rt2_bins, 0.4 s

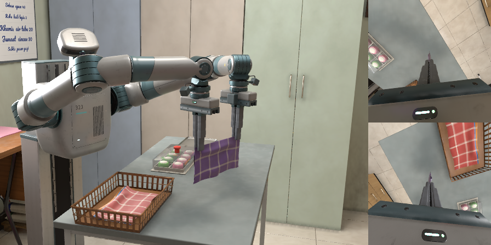R 678 -33 204, 1 2 -100, -99 15 0, 2. L 708 171 205, 0 -1 -100, 99 -15 0, 2. Base. Camera 1380 -1154 569, -55 81 -21, 82 57 2

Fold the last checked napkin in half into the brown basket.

0 119 90 127 129 127 147 248 103 91 127 128 129 149 248 128 128 128
